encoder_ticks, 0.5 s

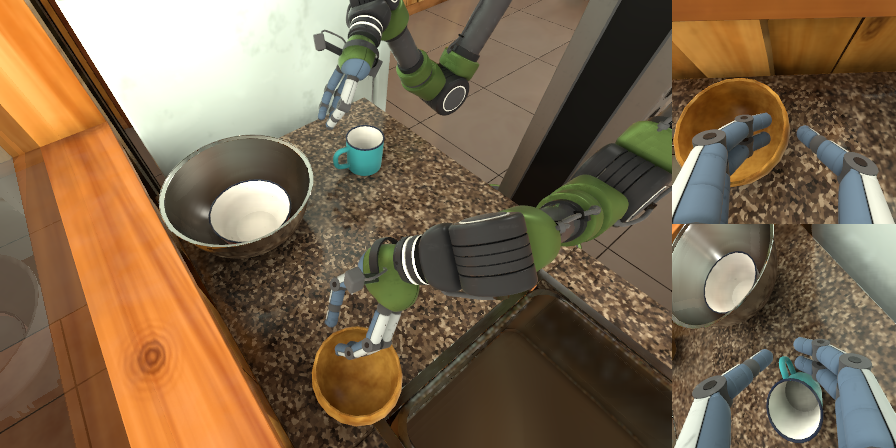R joints 9 20 127 42 -93 122, 619 -220 961, 57 0 -82, -41 -87 -28, 23, tips 0 -21 145, 12 19 147, -12 19 146. L joints -2 46 69 41 -80 74, 845 116 897, 66 -4 -75, -12 -99 -5, 28, tips 0 23 145, 12 -22 146, -12 -22 146. Torso joints 457. Camera 936 261 1374, -33 -51 -80, -81 59 -4
2151,2278,3488,2520,996,3440,23,0,-21,145,12,19,147,-12,19,146,2021,2567,2828,2518,1135,2894,28,0,23,145,12,-22,146,-12,-22,146,457

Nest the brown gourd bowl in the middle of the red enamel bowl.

2151,2278,3489,2520,995,3440,23,0,-21,145,12,19,147,-12,19,146,2021,2568,2816,2520,1144,2886,21,0,19,145,12,-17,146,-12,-17,146,457
